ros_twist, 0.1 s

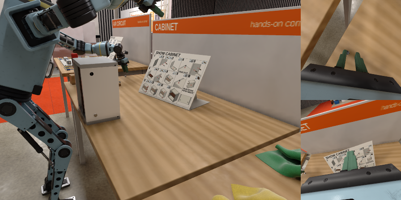R 592 -391 1223, 86 7 -50, 8 -100 -1, 0. L 669 308 816, 33 11 -94, 32 -95 0, 26. Base. Camera 58 -1275 1139, 45 83 -33, 88 -47 1

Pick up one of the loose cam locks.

right_twist: {linear: {x: -0.003, y: -0.003, z: 0.008}, angular: {x: 0.00, y: 0.00, z: 0.00}}
right_gripper: {position: 0.001}
left_twist: {linear: {x: -0.002, y: 0.018, z: -0.040}, angular: {x: 0.00, y: 0.01, z: 0.04}}
left_gripper: {position: 0.026}
cmd_vel: {linear: {x: 0.000, y: 0.000}, angular: {z: 0.00}}
